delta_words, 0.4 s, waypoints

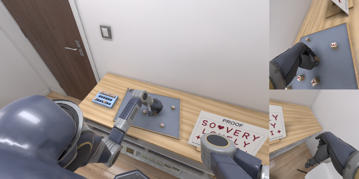R 536 444 -61, 0 100 0, 98 0 19, 72, tips 15 -12 123, 15 106 124, 6 44 75, -10 40 66, -22 39 60. L 142 668 400, 0 100 1, -96 0 -27, 6, tips 15 -31 125, 16 -61 126, 6 -44 74, -10 -40 66, -22 -39 60. Base. Head 32 47. Camera 701, 0 73 68, 100 0 0

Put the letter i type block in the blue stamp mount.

R right 0 tipaway 0 close 1t500500500i500500500m500500500r500500500l500501501 L left 1 up 13 cw 1 close 6t501490497i501510497m500500495r500500495l501500495 B500500500
